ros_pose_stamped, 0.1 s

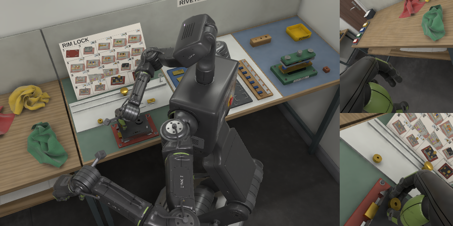R 398 14 872, 0 1 -100, 77 -64 0, 17, tips 16 33 124, 24 63 125, 6 66 125, -10 42 56, -22 41 51. L 300 484 1101, 0 -1 -100, -100 0 0, 36, tips 15 -21 125, 24 -72 126, 6 -72 126, -10 -40 66, -22 -39 60. Base. Camera -233 861 2169, 27 -59 -76, -92 -39 -2
right_pose: {position: {x: 0.3981, y: 0.0135, z: 0.8725}, orientation: {x: -0.905, y: -0.426, z: -0.003, w: 0.001}}
right_gripper: {position: 0.0167}
right_thumb: {thumb_x: 0.0155, thumb_y: 0.0326, thumb_z: 0.1237}
right_index: {index_x: 0.0240, index_y: 0.0630, index_z: 0.1248}
right_middle: {middle_x: 0.0062, middle_y: 0.0657, middle_z: 0.1245}
right_ring: {ring_x: -0.0103, ring_y: 0.0417, ring_z: 0.0562}
right_little: {little_x: -0.0217, little_y: 0.0415, little_z: 0.0512}
left_pose: {position: {x: 0.3001, y: 0.4843, z: 1.1007}, orientation: {x: 0.706, y: -0.708, z: 0.003, w: 0.002}}
left_gripper: {position: 0.0364}
left_thumb: {thumb_x: 0.0155, thumb_y: -0.0207, thumb_z: 0.1248}
left_index: {index_x: 0.0242, index_y: -0.0720, index_z: 0.1255}
left_middle: {middle_x: 0.0061, middle_y: -0.0723, middle_z: 0.1255}
left_ring: {ring_x: -0.0098, ring_y: -0.0402, ring_z: 0.0659}
left_little: {little_x: -0.0215, little_y: -0.0393, little_z: 0.0596}
base: {forward: 0.0000, left: 0.0000, turn_left: 0.000}

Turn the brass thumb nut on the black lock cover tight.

right_pose: {position: {x: 0.3991, y: 0.0110, z: 0.8735}, orientation: {x: -0.904, y: -0.428, z: -0.002, w: -0.002}}
right_gripper: {position: 0.0164}
right_thumb: {thumb_x: 0.0155, thumb_y: 0.0311, thumb_z: 0.1237}
right_index: {index_x: 0.0235, index_y: 0.0640, index_z: 0.1248}
right_middle: {middle_x: 0.0063, middle_y: 0.0667, middle_z: 0.1251}
right_ring: {ring_x: -0.0094, ring_y: 0.0415, ring_z: 0.0572}
right_little: {little_x: -0.0217, little_y: 0.0405, little_z: 0.0523}
left_pose: {position: {x: 0.3001, y: 0.4844, z: 1.1008}, orientation: {x: 0.707, y: -0.708, z: 0.004, w: 0.002}}
left_gripper: {position: 0.0365}
left_index: {index_x: 0.0242, index_y: -0.0721, index_z: 0.1256}
left_middle: {middle_x: 0.0061, middle_y: -0.0721, middle_z: 0.1255}
left_ring: {ring_x: -0.0098, ring_y: -0.0403, ring_z: 0.0654}
left_little: {little_x: -0.0214, little_y: -0.0393, little_z: 0.0593}
base: {forward: -0.0001, left: -0.0001, turn_left: 0.000}
